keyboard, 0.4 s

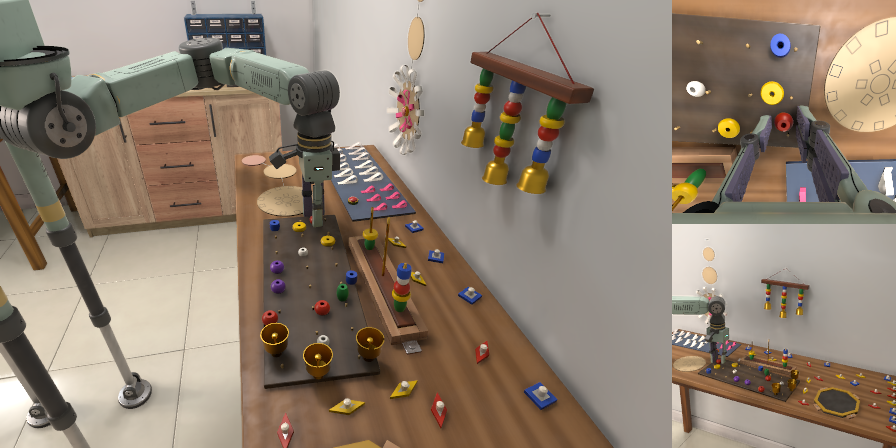R -36 433 709, 0 100 0, -21 0 98, 32. Base. Camera 468, 1 54 84, 100 -1 0

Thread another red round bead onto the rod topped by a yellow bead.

> f3 s1 x11
